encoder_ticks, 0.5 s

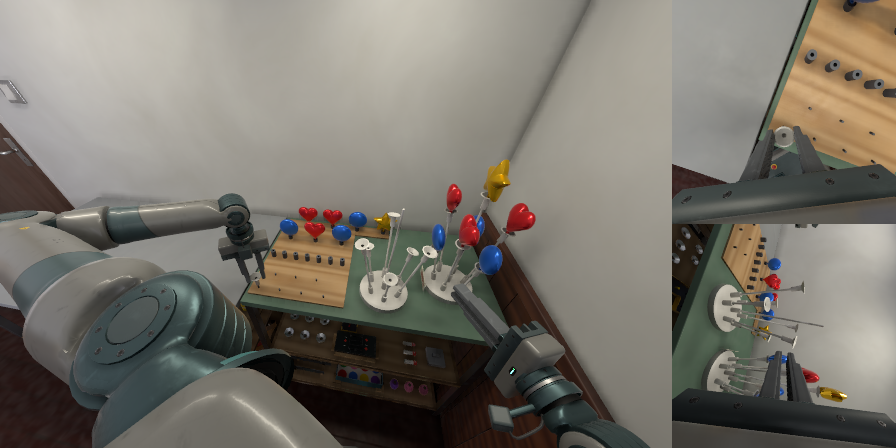R joints 10 2 -24 138 -140 66 -106, 499 86 240, 52 84 -12, 6 10 99, 9. L joints 100 115 -115 129 77 -81 -98, 248 585 67, 0 0 -100, 92 -40 0, 36. Torso joints 702. Base. Head 46 38. Camera 112 65 650, 54 57 -62, 72 -69 0
2167,2074,1779,3613,451,2800,846,9,3191,3359,745,3512,2922,1123,933,36,702,0,0,2048,2573,2480

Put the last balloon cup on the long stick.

2166,2074,1779,3612,452,2800,846,10,3233,3239,884,3574,3052,983,1095,34,703,0,0,2048,2572,2480
